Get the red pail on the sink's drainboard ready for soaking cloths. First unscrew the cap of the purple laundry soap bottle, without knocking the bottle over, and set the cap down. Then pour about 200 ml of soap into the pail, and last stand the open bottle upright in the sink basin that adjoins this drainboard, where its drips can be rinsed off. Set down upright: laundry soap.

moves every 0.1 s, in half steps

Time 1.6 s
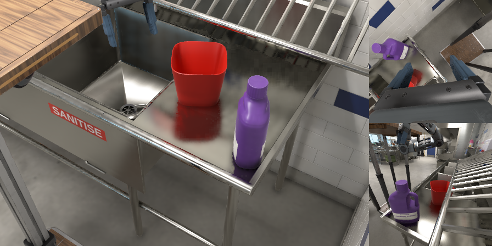C546 R469642459521592466412502453094e419628548

R500498498
R510502498504510497500
R527510501509524494500
R547518504514540489500
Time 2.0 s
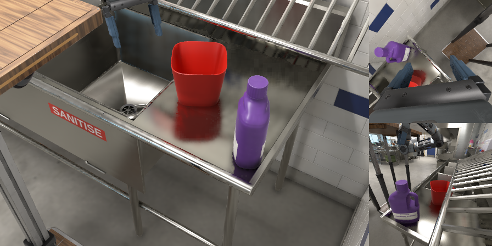C546 R471643459520592467409505460094e422630547

R564524505520554486500
R572528505522562486500
R576530505522564488500e558512473
R576530506522566488500e538490477
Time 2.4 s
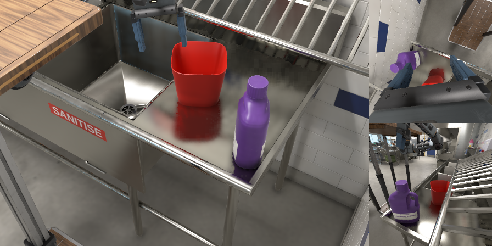C546 R488650461514595474402517509094e435635542

R575528509522566486500e528474477
R575526509520566488500e536490475
R577526508519566491500e538488473
R576528506519566492500e541486468
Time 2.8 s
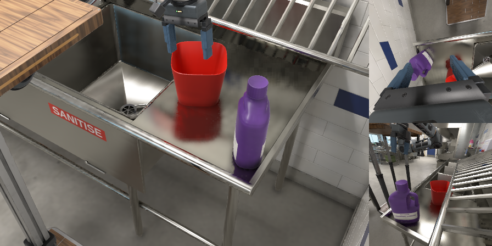C546 R504657464510598481419519555094e443632537

R575528509519568492500e545498467
R577528508517568493500e543496466
R577528508515568495500e540488462
R575524509515566495500e543494460
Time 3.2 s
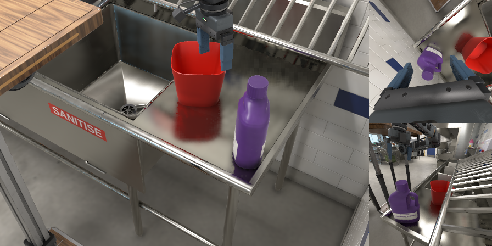C546 R520663466505599489456512589094e452631529

R575526509514568498500
R574526507514568499500e548498451
R576526506514568499500e543486447
R579528508512560500500e545494445
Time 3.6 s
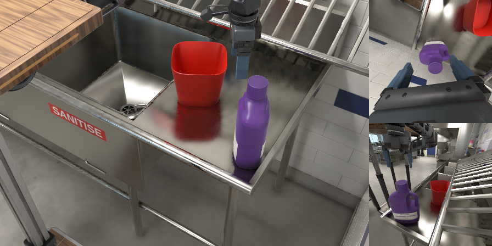C546 R534669467501600496498504600094e462630519

R583536509508548501500
R577536508506530501500
R562530505
R537518503502502498500
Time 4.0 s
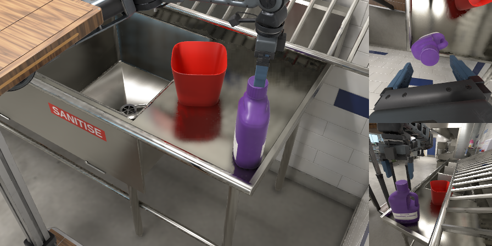C546 R551678469499600500522500598094e472634508

R514506501
hold
hold
hold
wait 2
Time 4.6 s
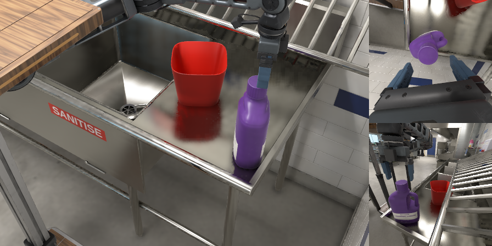C546 R552679470500600500522500598094e472634507

R498494498
R496492499
R496492499
hold
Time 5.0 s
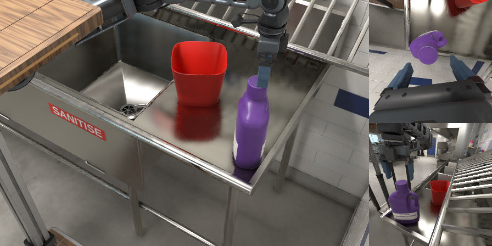C546 R552678470500600500522500598094e472634507

hold
R489514496
R481534495500500500489
R481548497
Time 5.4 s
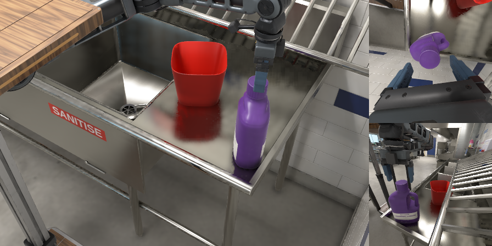C546 R549683469500600500522500598094e471636509

R486548499500500500482
R491542497
R496532499
R498514498
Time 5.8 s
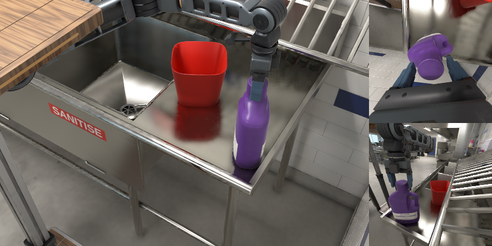C546 R548691469500600500522500598076e471641512

hold
R498496498
R498496498500500500460
R498496498500500500460
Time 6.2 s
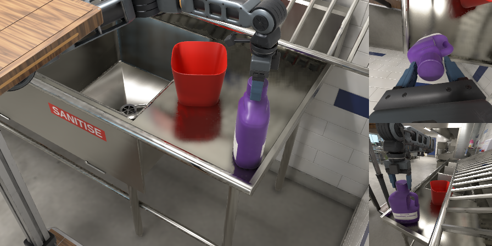C546 R548692469500600500522500598062e471641512

R498496498500500500460
R498496498500500498460
R498496498500500498490
R498496498500500500490
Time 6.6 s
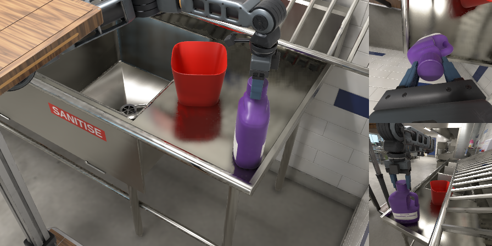C546 R548692469500600500522500598057e471641512

R498496498500500500490
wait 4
R498516498
R498536498
R498552498
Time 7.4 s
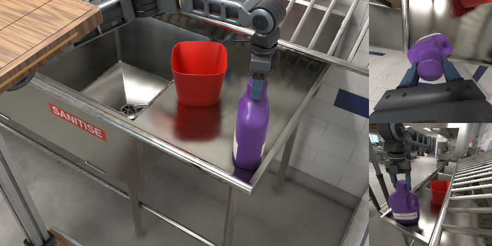C546 R548692469500600500522500598057e471641512

R498566498
R498570498502490502500
R502500498500500500500
hold
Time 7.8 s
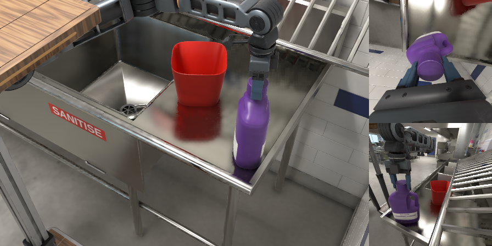C546 R549692469503600500520500598057e470641513

hold
hold
hold
R498516498499500504500
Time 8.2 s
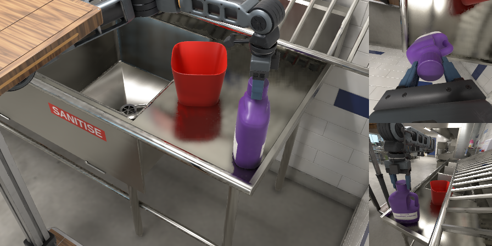C546 R549692469503600500521500598057e470641513

R496532499499500506500
R494544499
R494554499
R498560498501496508500
